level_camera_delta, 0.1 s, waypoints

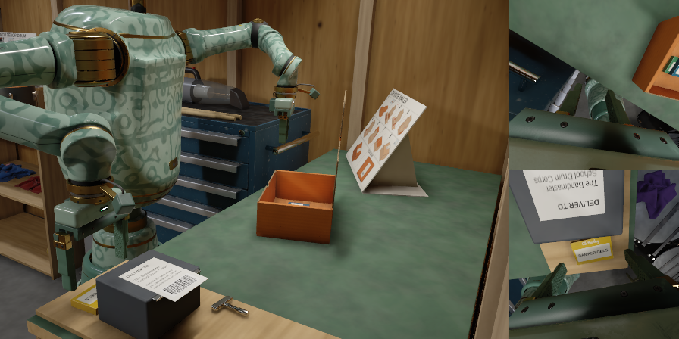R -249 380 670, 0 100 0, -43 0 -91, 107. L 96 303 1329, 0 100 0, -18 0 -98, 44. Base. Camera 450, 1 29 96, 100 -3 0

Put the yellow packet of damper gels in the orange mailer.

R502531500500499499500 L500500500500500499500 B500500500
